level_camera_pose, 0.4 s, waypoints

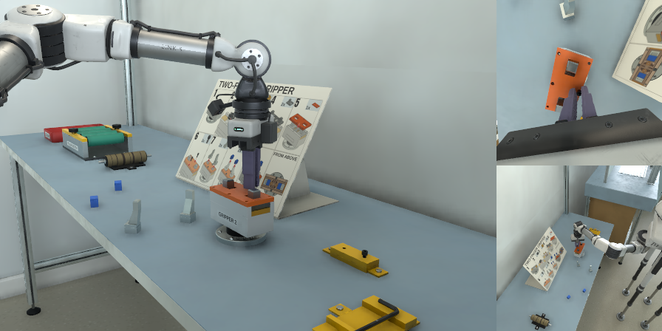R 6 237 846, 0 100 0, 40 0 92, 10. Base. Camera 1141, 0 24 97, 100 0 0
R502559462500600500540500592010 B500500500

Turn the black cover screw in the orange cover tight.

R502559462500600500548500588000
